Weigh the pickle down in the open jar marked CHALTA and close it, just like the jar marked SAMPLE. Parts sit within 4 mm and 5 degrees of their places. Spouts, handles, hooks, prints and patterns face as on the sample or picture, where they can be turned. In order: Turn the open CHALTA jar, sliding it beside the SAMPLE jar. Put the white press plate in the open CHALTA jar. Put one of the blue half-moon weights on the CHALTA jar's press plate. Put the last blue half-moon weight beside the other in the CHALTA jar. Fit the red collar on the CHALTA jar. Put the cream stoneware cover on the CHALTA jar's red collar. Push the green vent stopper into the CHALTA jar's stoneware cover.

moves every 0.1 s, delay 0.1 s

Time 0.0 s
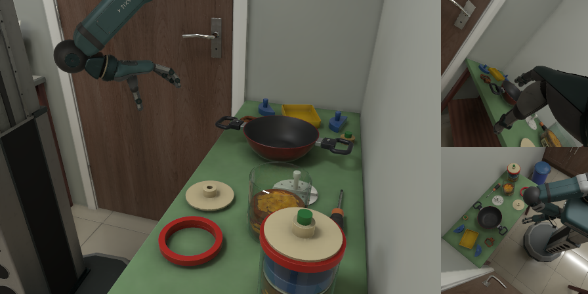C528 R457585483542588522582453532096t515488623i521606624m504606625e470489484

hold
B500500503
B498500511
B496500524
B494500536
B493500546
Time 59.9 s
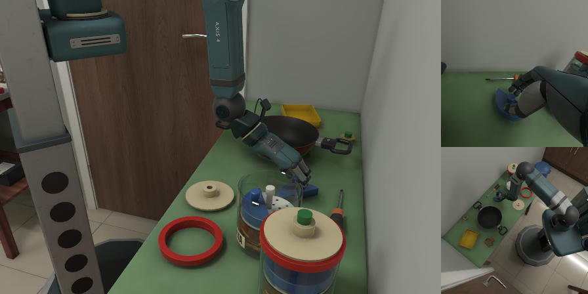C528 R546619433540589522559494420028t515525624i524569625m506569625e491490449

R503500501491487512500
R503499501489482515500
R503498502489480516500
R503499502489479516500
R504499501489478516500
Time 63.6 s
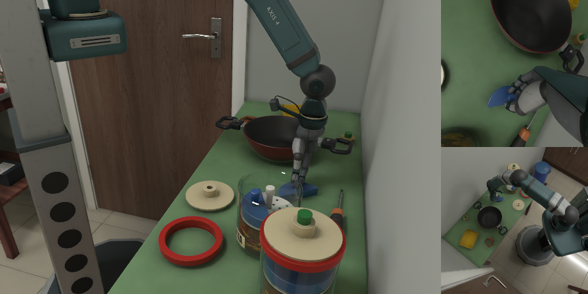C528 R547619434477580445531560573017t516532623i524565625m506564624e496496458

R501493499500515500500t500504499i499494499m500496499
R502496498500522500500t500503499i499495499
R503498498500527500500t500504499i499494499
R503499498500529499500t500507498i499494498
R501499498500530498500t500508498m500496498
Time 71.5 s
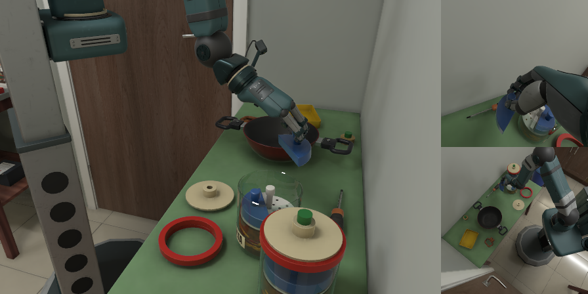C528 R539580415555582516539491408012t515534624i524560625m506561625e473457446

R481500456500511497500
R483508462500510497500
R489513476500506497500
R494515490
R498510497
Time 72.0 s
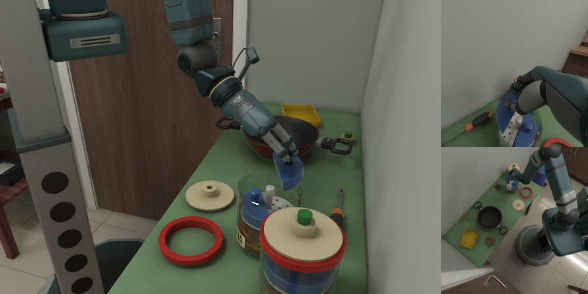C528 R531580394562578506521491403012t515534624i524560625m506561625e468461437

R499503499500500500500
hold
hold
hold
R500502500501500500500
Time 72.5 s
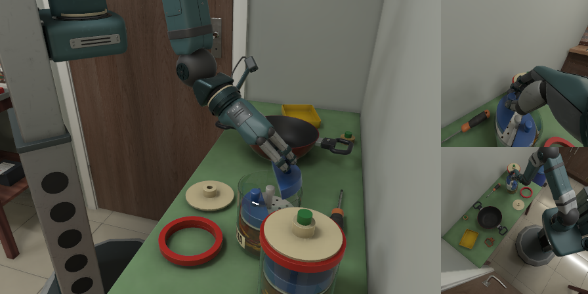C528 R531583393562578505520491403012t515534624i524560625m506561625e469463435

R500504500502500501500t503514496m500494498
R501506501
R501506501
R499505500
R498503500
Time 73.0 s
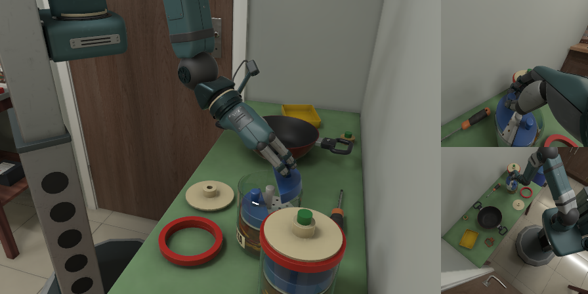C528 R531586394561579507520492402012t515534624i524560625m506561625e470465435

R498502500
R499503500500500501500
R502503500501498504500
R504504500501496508500
R505504500501495510500
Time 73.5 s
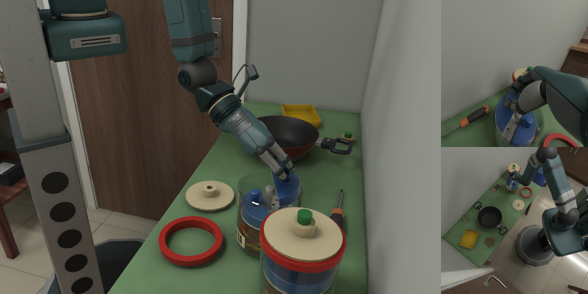C528 R531588394559580508521493403012t515534624i524560625m506561625e471466434

R505504500502495509500
R503502500501497506500
hold
hold
R500505500500500500500
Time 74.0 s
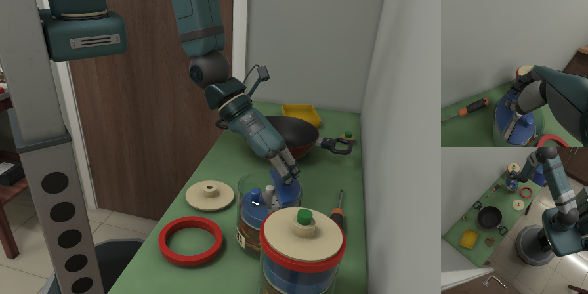C528 R532590394548587513529498404012t515534624i524560625m506561625e471465435

R501511500
R501514500500499501500
R500513501499499501500t503515495i498491497
R500511501
R500508500
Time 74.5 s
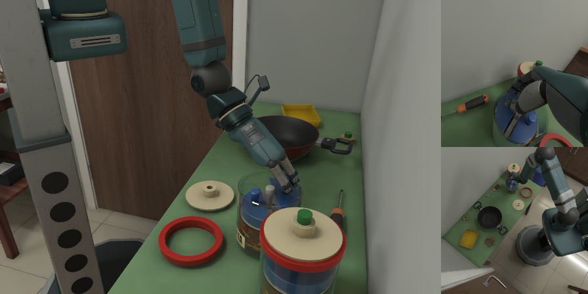C528 R532596394547587513530498405012t515534624i524560625m506561625e473469434

R500507500
R500506500
R500506501500500500500
R500506501
hold
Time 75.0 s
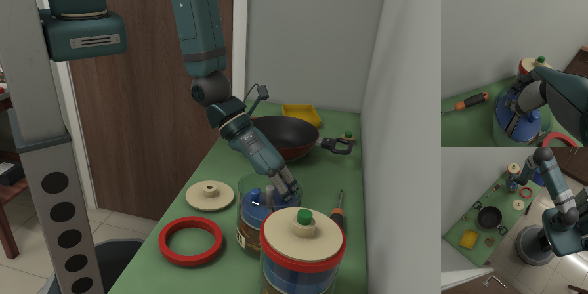C528 R532600394547587513530498405012t515534624i524560625m506561625e474473433

R500500500
hold
hold
R500500500t501508498i499495499m500497499
Rt499500500i500499500m500499500
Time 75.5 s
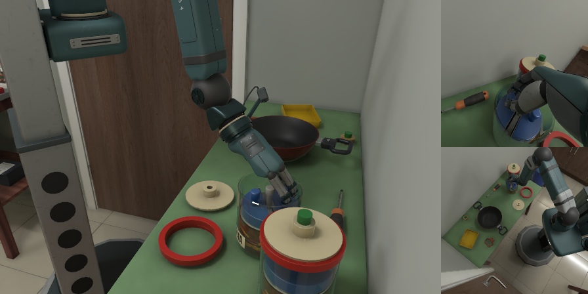C528 R532601394547587513530498405012t515534624i524560625m506561625e474474432

Rt500498500i500502500m500502500
hold
hold
hold
R500497501
R500491501
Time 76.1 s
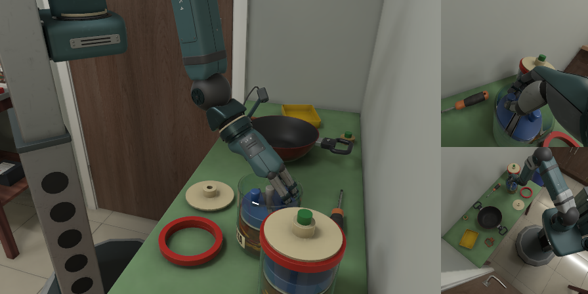C528 R532601394547587513530498405016t515531624i524562625m506563625e474474432

R500487500
R499486500
R499490500t500499500i500501500m500499500
R500495500
Rm501500500
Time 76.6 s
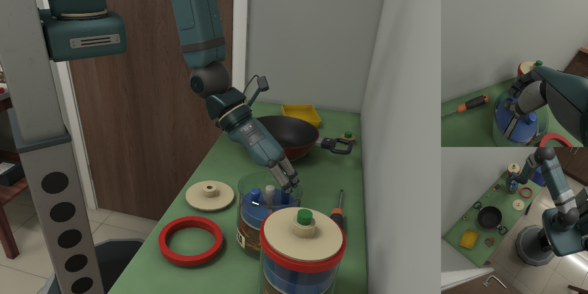C528 R532595394547587513530498405016t515531624i524562625m506563625e473469434

hold
hold
R500490500t500497500i499503500m500503500
R498481501
R484482504500501500500
R470488507500503500500i500501500
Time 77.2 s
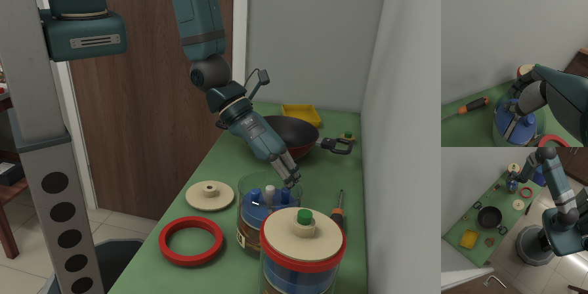C528 R532591394547587513530498405021t515529624i524565625m507565625e471465435

R459497509499504500500
R453506511499505500500
R451510511499506500500
R451512511499506500500
R453518510499506500500
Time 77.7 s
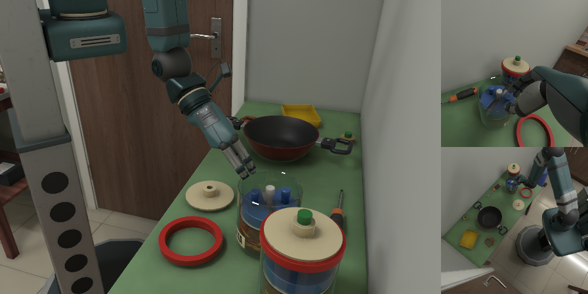C528 R510590399548587508522496403023t515528624i524566625m506566625e464460433

R456525509500507500500
R463533508500506500500
R470540506499504500500
R479546504499503500500
R486547502499502500500
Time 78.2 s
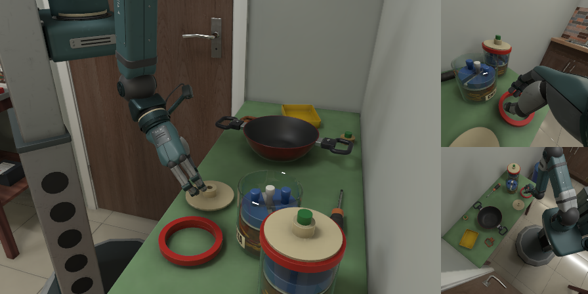C528 R488605403549587501511495401023t515528624i524566625m506566625e463475421

R492540502
R497530501
R499522500
R499517499
R499509499
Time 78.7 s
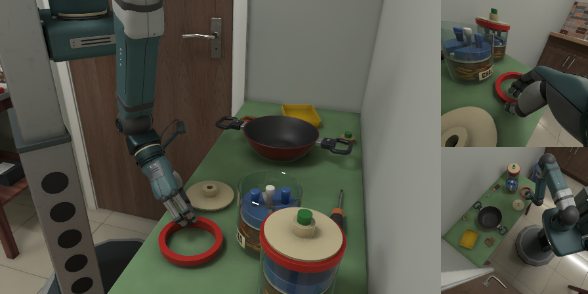C528 R485625404549587499510494401023t515528624i524566625m506566625e466497415

hold
R500500500
hold
Rt500504500i500495500m500496500
hold
Rt500504500m500496500
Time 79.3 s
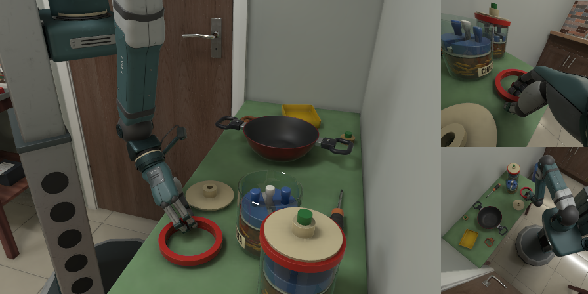C528 R484627404549587499510494401020t515529624i524564625m506564625e466499415

Rt500503500i500495500m500496500
Rt500503500i500495500m500496500
Rt500503500i500495500m500496500
Rt500499500i500500499m500495500
Ri500501499m500495500
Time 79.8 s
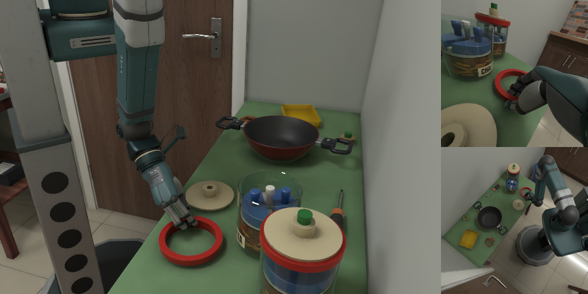C528 R484627404549587499510494401011t515533624i524559626m507558625e466499415

Rt500505499i499496499m500499499
Rt501517495i498490498m499495497
Rt503527490i498486496m499491495
Rt503528488i498486494m499488494
Rt503528488i497485494
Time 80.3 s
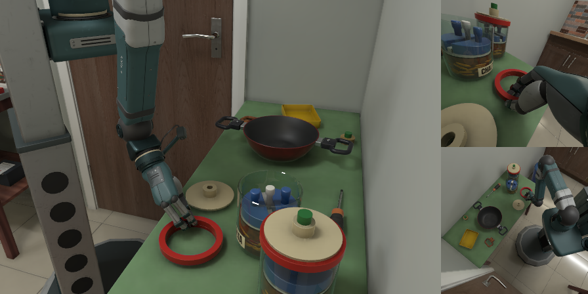C528 R484627404549587499510494401007t515534624i524557626m506557625e466499415

hold
Rm499487494
hold
hold
R500492499
R500482498
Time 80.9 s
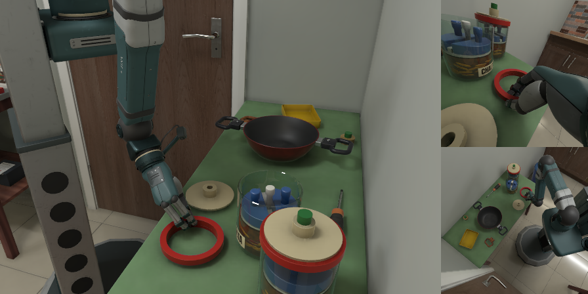C528 R484627404549587499510494401007t515535624i523557626m507557625e466499415

R501470495500501500500
R502460492
R503453493
R506450495
R512450497500498500500
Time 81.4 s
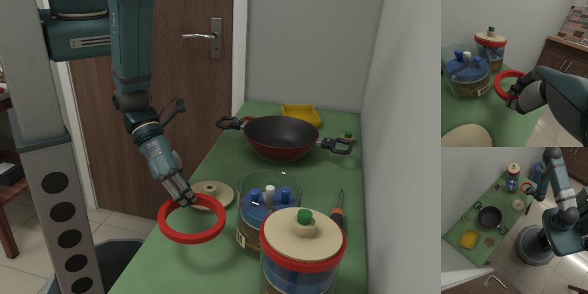C528 R486607401549587499509494401007t515535624i523557626m507557625e462480418

R519452499500496500500
R529460501500494500500
R539469503500492500500
R547478505500490500500
R550487507500490500500t504526489i498484493m498487493
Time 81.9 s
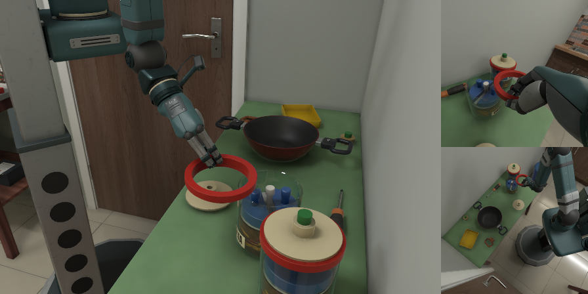C528 R500585401548587504519494402007t515535624i523557626m507557625e459456432

R547499509500491499500
R540508510500492499500
R524513508
R507515505500498500500
R499510503
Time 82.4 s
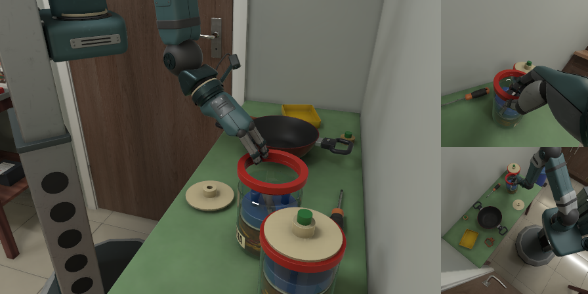C528 R520588406547587511532494405007t515535624i525556625m505557625e468458438

hold
R500500500499500499500
hold
hold
hold
R500502501502500502500
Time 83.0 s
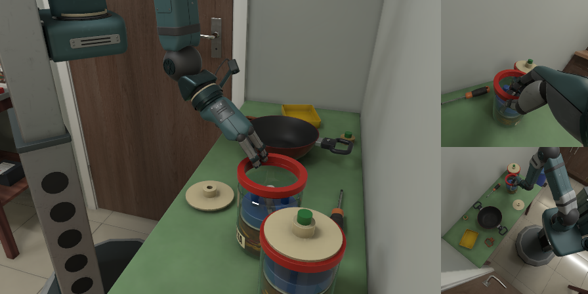C528 R519589406548587510532494406007t515535624i525556625m505557625e469461437

R500504500503500504500
R500505500
R499505500
R501505499
R502503497
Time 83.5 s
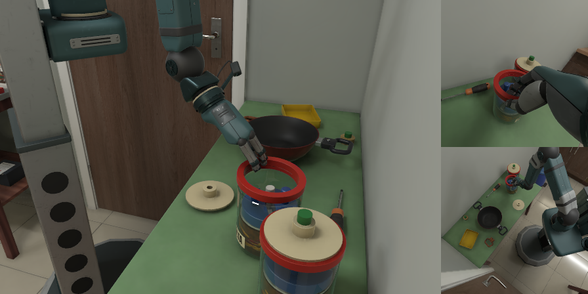C528 R519592406545588513532497405007t515535624i525556625m505557625e469461437

R502502498
R501503499499500499500
R500504500497500498500
R499505501497500497500
R498505501497500496500
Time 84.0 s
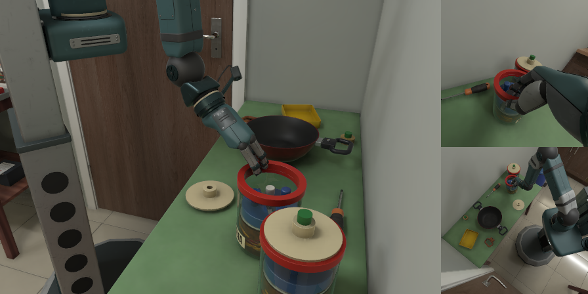C528 R520594406546588512533495406007t515534624i525556625m505556625e471464436

R498504501497500497500
R499503501i495484493
hold
hold
hold
